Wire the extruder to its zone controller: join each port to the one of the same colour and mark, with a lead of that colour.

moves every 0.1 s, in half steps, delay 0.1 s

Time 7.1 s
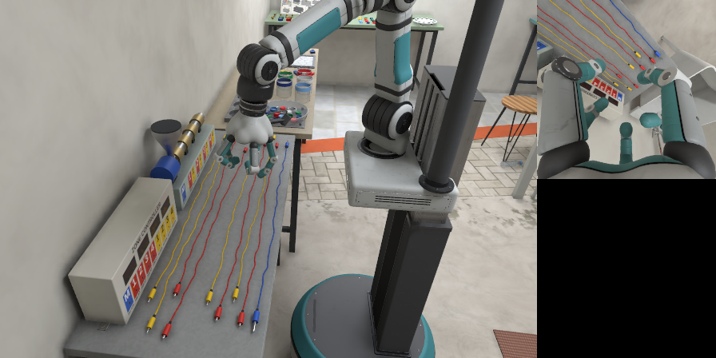C534 R483632447483599497461490408060t500441646i537488647m516522608r484521608l463488646e573540506

R467526535492526518500
R468526537490528517500
R468524537488528517500
R468524539486528520500
R471526540484530520500
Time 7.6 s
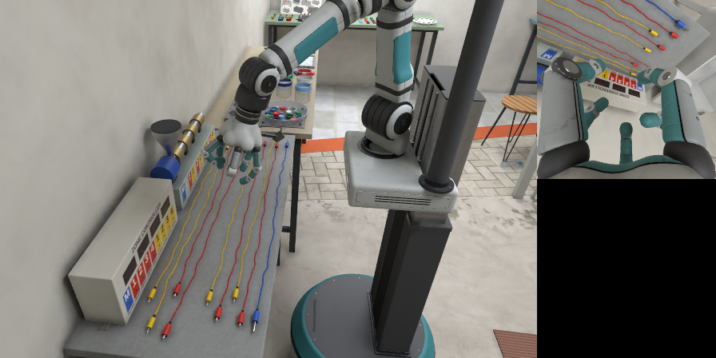C534 R473639457466594493442473423060t500441646i537488647m516522608r484521608l463488646e575539508

R473526542482530519500
R478524543480528519500
R481522542478528520500
R485520541476528518500
R491520539473526517500
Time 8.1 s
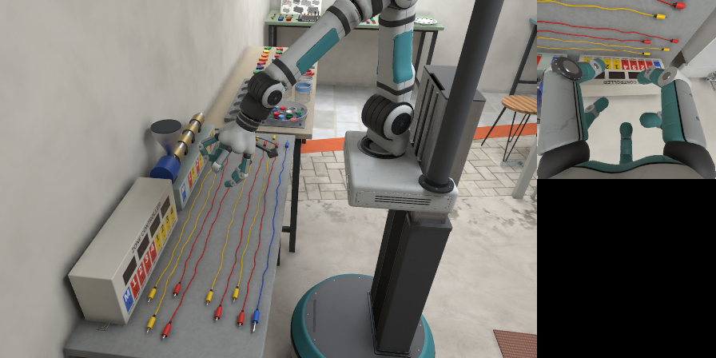C534 R465646467447584487431449449060t500441646i537488647m516522608r484521608l463488646e577539511

R497518538471524517500
R499514539469522518500
R500508543469518518500
R494496551472514519500
R485482564479506524500
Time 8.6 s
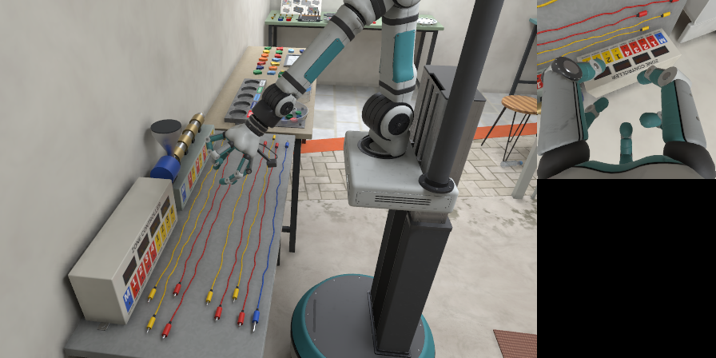C534 R464649478431568477434427480060t500441646i537488647m516522608r484521608l463488646e580538513

R480472571492498525500
R479466573501492522500
R481466575507490521500
R486474576509492518500
R493484578510492516500
